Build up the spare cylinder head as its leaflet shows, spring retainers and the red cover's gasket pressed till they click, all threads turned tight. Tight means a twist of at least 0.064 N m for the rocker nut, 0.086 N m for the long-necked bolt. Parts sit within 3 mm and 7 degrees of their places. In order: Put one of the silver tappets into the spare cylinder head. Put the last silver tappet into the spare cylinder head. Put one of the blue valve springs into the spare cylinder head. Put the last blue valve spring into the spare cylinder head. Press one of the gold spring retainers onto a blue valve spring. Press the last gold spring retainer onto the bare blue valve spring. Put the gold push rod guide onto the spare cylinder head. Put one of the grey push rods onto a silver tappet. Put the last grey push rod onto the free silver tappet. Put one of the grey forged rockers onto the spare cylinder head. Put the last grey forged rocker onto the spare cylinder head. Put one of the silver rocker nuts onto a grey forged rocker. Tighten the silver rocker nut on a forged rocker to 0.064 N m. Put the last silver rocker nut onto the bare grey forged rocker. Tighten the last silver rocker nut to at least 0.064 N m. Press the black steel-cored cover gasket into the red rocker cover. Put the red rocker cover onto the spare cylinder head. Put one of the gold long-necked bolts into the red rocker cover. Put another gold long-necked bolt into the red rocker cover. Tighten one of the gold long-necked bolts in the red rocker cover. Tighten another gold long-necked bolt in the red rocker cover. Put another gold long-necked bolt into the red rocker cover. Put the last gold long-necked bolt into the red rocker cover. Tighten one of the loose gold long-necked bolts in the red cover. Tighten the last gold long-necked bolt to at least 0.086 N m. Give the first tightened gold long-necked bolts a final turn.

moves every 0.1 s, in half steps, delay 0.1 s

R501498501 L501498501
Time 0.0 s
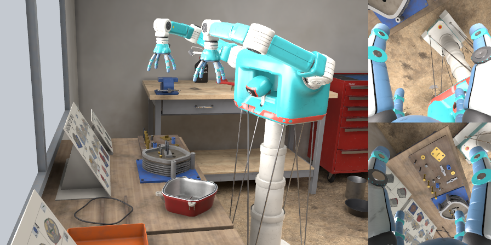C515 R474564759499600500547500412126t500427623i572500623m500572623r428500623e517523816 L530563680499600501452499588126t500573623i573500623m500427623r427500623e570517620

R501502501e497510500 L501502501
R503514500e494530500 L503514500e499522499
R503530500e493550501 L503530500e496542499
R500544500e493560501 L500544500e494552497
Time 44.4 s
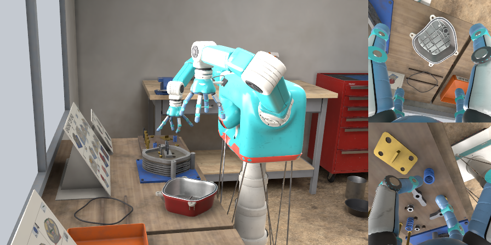C515 R492638735500600500548500412030t500478623i596500608m500522623r405500610e526554791 L519579583500600500597500475126t500573623i573500623m500427623r427500623e557534522

hold
R501518501
R501536501e479506490
R503536500e478508488
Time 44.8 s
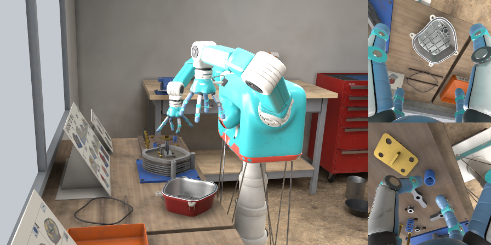C515 R492641735500600500548500412030t500478623i596500608m500522623r405500610e524555790 L519579583500600500597500475126t500573623i573500623m500427623r427500623e557534522

R500526500
R503516500
hold
hold
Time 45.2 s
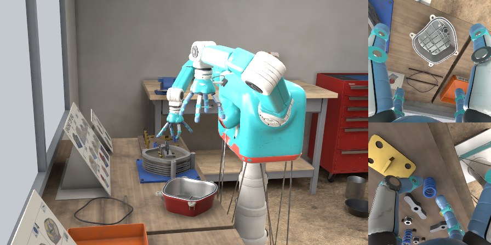C515 R492647735500600500548500412030t500478623i596500608m500522623r405500610e522556789 L519579583500600500597500475126t500573623i573500623m500427623r427500623e557534522

R500496500
Rt500504500m500496500
hold
Rt500504500m500495500
Rt500504500m500495500
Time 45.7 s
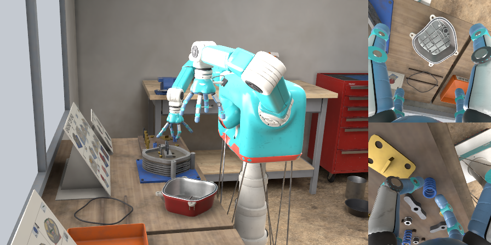C515 R492647735500600500548500412024t500482623i596500608m500520623r405500610e522556789 L519579583500600500597500475126t500573623i573500623m500427623r427500623e557534522

Rt500504500m500495500
Rt500504500m500495500
Rt500504500m500495500
Rt500502499m500496498r499500499
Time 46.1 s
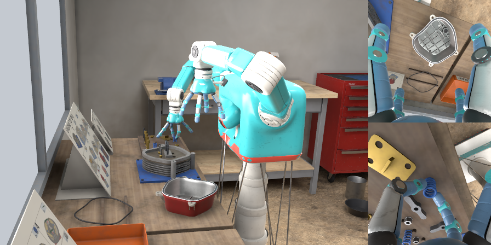C515 R492647735500600500548500412016t500485624i596500608m500515624r405500610e522556789 L519579583500600500597500475126t500573623i573500623m500427623r427500623e557534522

Rt500506496i497500503m500490494r501500501
Rt500510494i495500504m500485491r504500503
R501494499i495500504r506500505
R501478496i495500504m500487493r506500504
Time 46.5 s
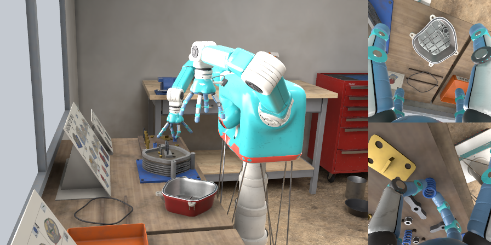C515 R492646735500600500548500412014t500486623i592500612m500514622r409500613e522556789 L519579583500600500597500475126t500573623i573500623m500427623r427500623e557534522

R500460489i495500504r505500504
R495456460501496499500i494500504r506500504
R491458431501494499500i494500504r506500504
R487460415500494500500i494500504r503500502
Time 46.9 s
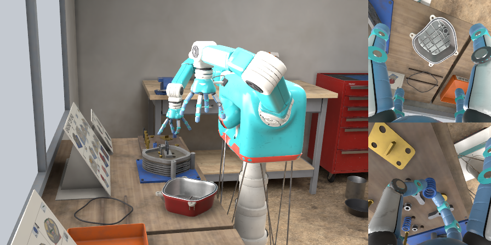C515 R491638726500600500550500413014t500486623i586500616m500514622r415500618e517554786 L519579583500600500597500475126t500573623i573500623m500427623r427500623e557534522

R489460411500494500500i494500503r503500502
R490460409500494500500i494500503
R490460409500494500500e435482430
R489460411500494500500t500510495i495500502r500500499
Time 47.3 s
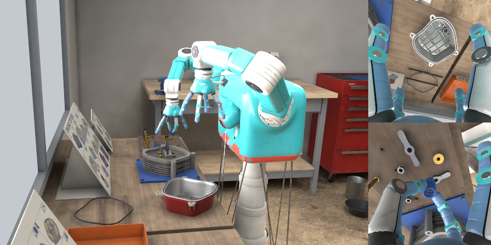C515 R488630706500600500554500416014t500486623i579500620m500514622r418500619e502552772 L519579583500600500597500475126t500573623i573500623m500427623r427500623e557534522

R489460411499494501500
R490462409499494501500r501500500
R490462409500494500500r504500502
R489466408500494500500r506500503e463484413
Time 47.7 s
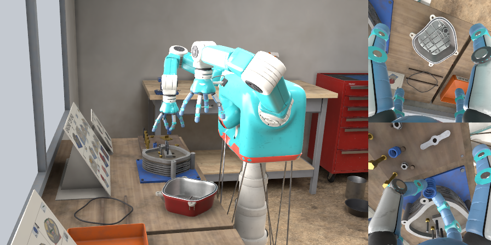C515 R486621686500600500557500418014t500486623i576500621m500514622r419500619e491548755 L519579583500600500597500475126t500573623i573500623m500427623r427500623e557534522

R489472405e469484410
R490478404499494501500
R489484405499494501500
R487490404500494500500
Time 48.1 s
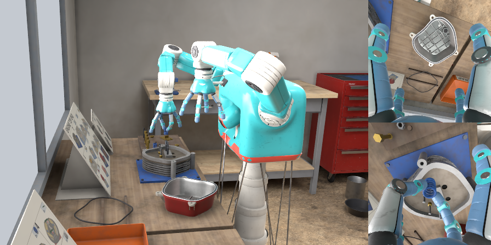C515 R483617665500600500561500421014t500486623i575500621m500514622r424500622e485547735 L519579583500600500597500475126t500573623i573500623m500427623r427500623e557534522

R489496402500494500500
R490504406499494501500e494510408
R493512418499494501500e499514418
R495524449e498520446
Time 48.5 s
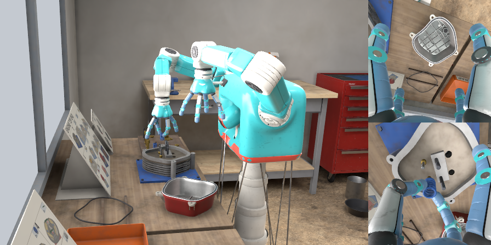C515 R480618644500600500564500424014t500486623i575500621m500514622r424500622e483550715 L519579583500600500597500475126t500573623i573500623m500427623r427500623e557534522

R499534479499496501500
R500524497
hold
hold
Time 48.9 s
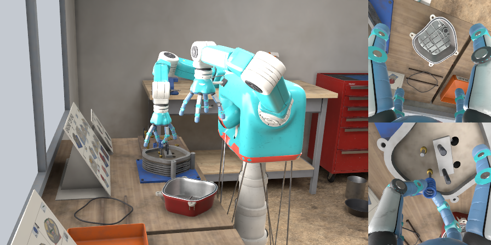C515 R480623642500600500566500425014t500486623i575500621m500514622r424500622e483553712 L519579583500600500597500475126t500573623i573500623m500427623r427500623e557534522

hold
hold
R503500503499500499500
R504504504496500499500
R503508503
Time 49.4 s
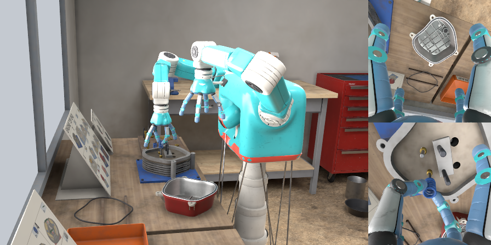C515 R480624642500600499566499425014t500486623i575500621m500514622r424500622e482553713 L519579583500600500597500475126t500573623i573500623m500427623r427500623e557534522

R503508500
R503508500
R503508500
R501508501
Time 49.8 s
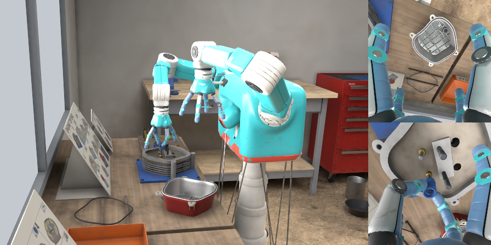C515 R480626642501600498566498425014t500486623i575500621m500514622r424500622e482555713 L519579583500600500597500475126t500573623i573500623m500427623r427500623e557534522

R501508501
R501508499
R501508499
R503508500
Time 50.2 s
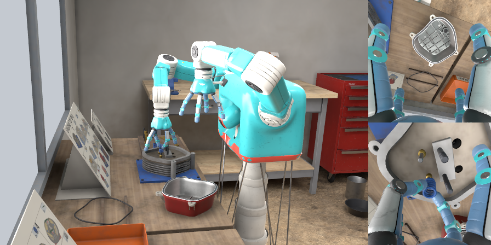C515 R480629642501600498566498425014t500486623i575500621m500514622r424500622e482556712 L519579583500600500597500475126t500573623i573500623m500427623r427500623e557534522

R503508500
R503508500
R500508500
R500508500
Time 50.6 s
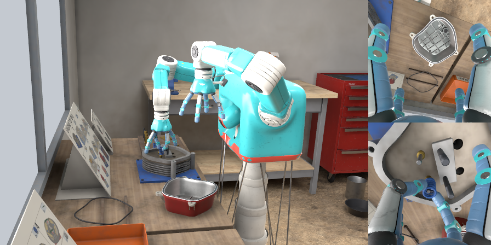C515 R480631642501600498566498425014t500486623i575500621m500514622r424500622e481558712 L519579583500600500597500475126t500573623i573500623m500427623r427500623e557534522

R501508501
R501508501
R503508500
R503504500
